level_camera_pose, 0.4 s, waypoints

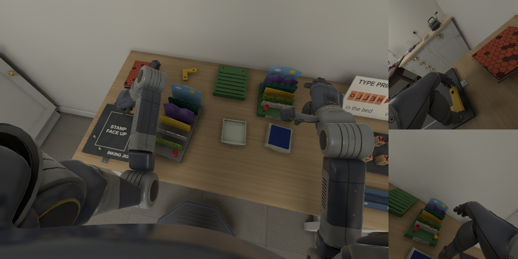R 329 463 334, 11 91 41, 32 -42 85, 96, tips 15 -12 123, 21 106 124, 4 106 125, -13 107 122, -28 104 102. L -233 613 416, -2 100 0, 98 2 -22, 62, tips 15 -9 124, 23 -86 125, 6 -86 125, -10 -43 56, -22 -42 51. Base. Head 12 62. Camera 657, 0 88 47, 100 0 0
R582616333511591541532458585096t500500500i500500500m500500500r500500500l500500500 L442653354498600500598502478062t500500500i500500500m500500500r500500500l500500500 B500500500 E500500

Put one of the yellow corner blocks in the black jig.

R582616334 L442654354498600499598502478048t501487499i500507500m500507500r500501500
